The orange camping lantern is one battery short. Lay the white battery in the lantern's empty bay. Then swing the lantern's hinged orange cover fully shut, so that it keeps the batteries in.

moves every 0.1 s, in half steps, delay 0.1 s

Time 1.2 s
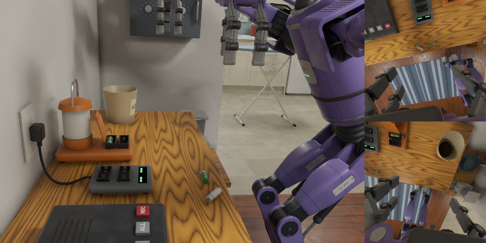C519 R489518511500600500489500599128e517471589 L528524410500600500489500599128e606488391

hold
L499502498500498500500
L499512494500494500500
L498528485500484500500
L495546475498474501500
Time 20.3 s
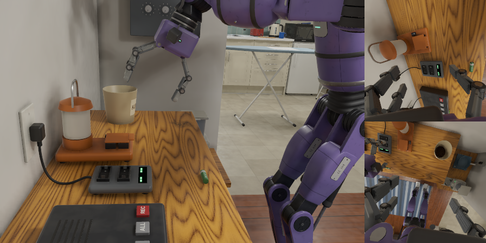C519 R489481511500600500489500599128e524445583 L483547441458591494590543513128e582494401

hold
L500500500
hold
hold
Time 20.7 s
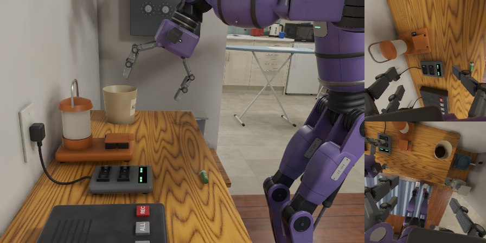C519 R489481511500600500489500599128e524445583 L484548440458591494590543513128e582494401

hold
hold
hold
hold
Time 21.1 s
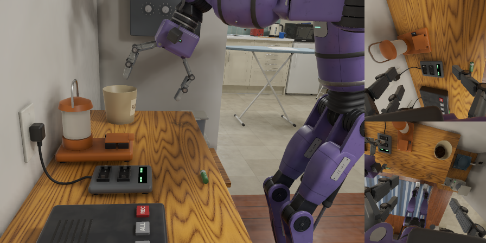C519 R489481511500600500489500599128e524445583 L484548440458591494590542513128e582494401

done
